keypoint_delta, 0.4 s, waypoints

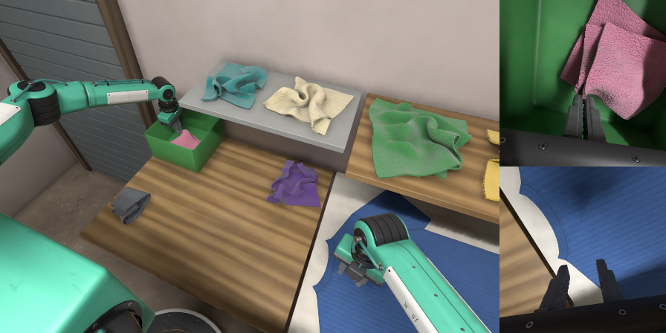R 241 668 228, 1 100 -1, 78 -2 -63, 36. L -306 742 853, 5 99 9, -40 10 -91, 3. Base. Camera 808, -1 75 66, 100 1 0

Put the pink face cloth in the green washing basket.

R500500500 L518505502501500504498501495 B500500500
